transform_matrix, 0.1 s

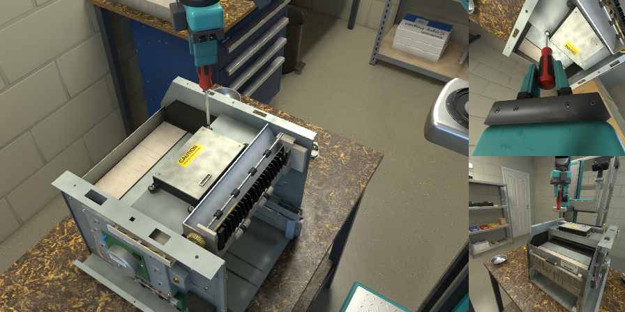R 687 147 500, 0 0 -100, -78 63 0, 27. Camera 278 664 941, 38 -57 -73, -83 -55 0
matrix: -0.628 -0.779 0.002 0.687 -0.779 0.628 -0.001 0.147 -0.001 -0.002 -1.000 0.500; gripper: 0.027

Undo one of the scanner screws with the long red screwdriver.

matrix: -0.628 -0.779 0.002 0.687 -0.779 0.628 -0.001 0.148 -0.001 -0.002 -1.000 0.497; gripper: 0.017
